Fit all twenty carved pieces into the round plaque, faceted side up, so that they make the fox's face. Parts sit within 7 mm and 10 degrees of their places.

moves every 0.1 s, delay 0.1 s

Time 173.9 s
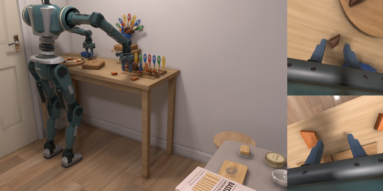C521 R474649760499600500423499564058e425550724 L377653903500600500412500547043e304579911

R524508484
R514507491
R506505496
R502502499
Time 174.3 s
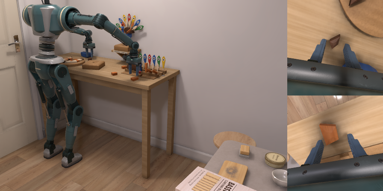C521 R485652753499600500423499564058e430552729 L377653903500600500412500547043e304579911

hold
hold
L501504499
L502508499
L502510499
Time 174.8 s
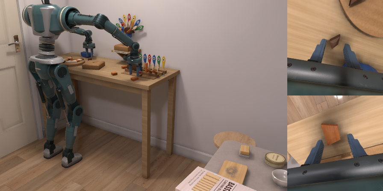C521 R486652752500600500423500564058e430552729 L377653903500600500412500547043e304579911

L501509499
L500507499
L500504500
hold
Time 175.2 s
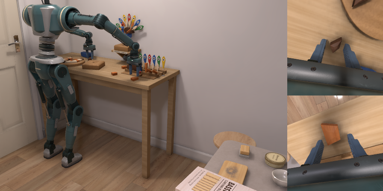C521 R486652752500600500423500564058e430552729 L377657903500600500412500547043e305581910

L500501500500500500478
hold
hold
hold
